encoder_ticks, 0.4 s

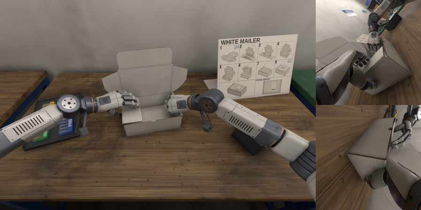R joints 51 37 -62 94 66 -40 -70, 637 -75 29, 73 7 -69, -15 99 -6, 4, tips 12 35 124, 21 54 124, 4 54 125, -12 54 122, -27 53 109. L joints 48 54 -61 99 122 -28 -76, 578 127 73, 41 -44 -80, -16 83 -54, 71, tips 15 -2 124, 21 -91 125, 4 -86 125, -13 -85 122, -27 -82 109. Torso joints 614. Base. Head 0 45. Camera 130 0 548, 71 0 -71, 0 -100 0
2633,2471,1345,3120,2800,1590,1247,4,12,35,124,21,54,124,4,54,125,-12,54,122,-27,53,109,2599,2665,1353,3172,3431,1725,1183,71,15,-2,124,21,-91,125,4,-86,125,-13,-85,122,-27,-82,109,614,0,0,2048,2048,2560

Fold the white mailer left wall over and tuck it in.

2625,2472,1345,3117,2802,1606,1235,0,15,68,109,20,41,117,5,43,120,-12,48,119,-27,52,110,2693,2683,1229,3215,3230,1798,1356,57,15,-12,124,21,-85,125,4,-83,125,-13,-83,122,-27,-84,109,613,0,0,2048,2048,2559
